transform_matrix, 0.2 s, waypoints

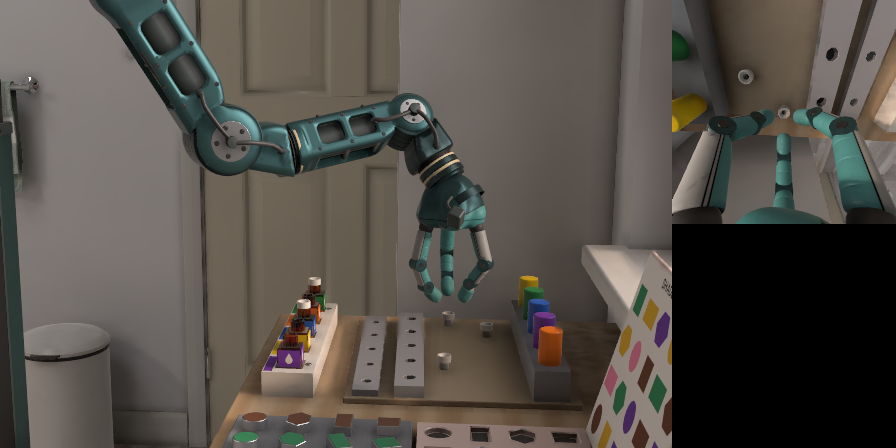R 535 148 60, 0 0 -100, -88 47 0, 28, tips 0 -22 153, 19 11 153, -19 11 152. Base. Camera 471 -1232 422, -7 98 -19, 100 7 0
matrix: -0.468 -0.884 0.003 0.535 -0.884 0.468 -0.002 0.148 0.001 -0.003 -1.000 0.060; gripper: 0.028; thumb: 0.000 -0.022 0.153; index: 0.019 0.011 0.153; middle: -0.019 0.011 0.152
base: 0.000 0.000 0.000

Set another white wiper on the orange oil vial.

matrix: -0.466 -0.885 0.002 0.535 -0.885 0.466 -0.002 0.148 0.000 -0.003 -1.000 0.048; thumb: 0.000 -0.022 0.152; index: 0.019 0.011 0.152
